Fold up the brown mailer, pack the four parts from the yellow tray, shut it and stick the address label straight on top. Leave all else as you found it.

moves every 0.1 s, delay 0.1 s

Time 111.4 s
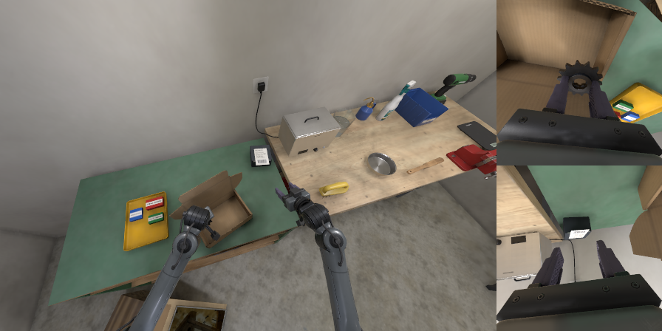C559 R540673325469559575408501461058e567653196 L451693296484596522419500442036e424651199

L502548510
L498548506
L497534503
L498518501501500500510
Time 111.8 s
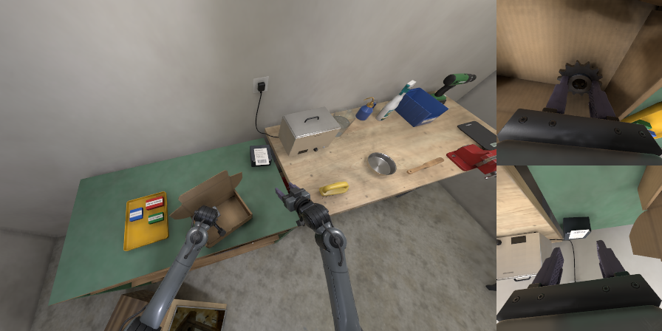C559 R540673325469559575408501461058e567653196 L452712300484596522419500442036e428652204

L498507500
L499502499
hold
hold
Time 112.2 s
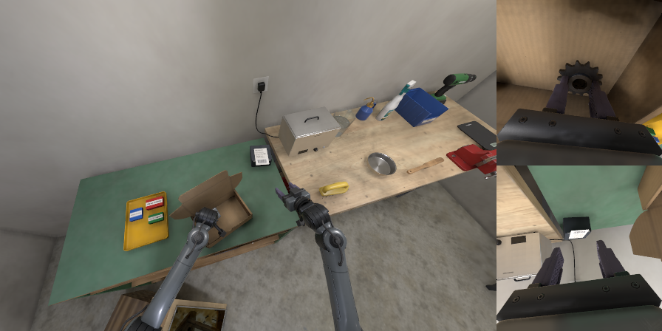C559 R540673325469559575408501461058e567653196 L452715300484596523419500442037e429652204

hold
L500497500
L501478498
L502457495
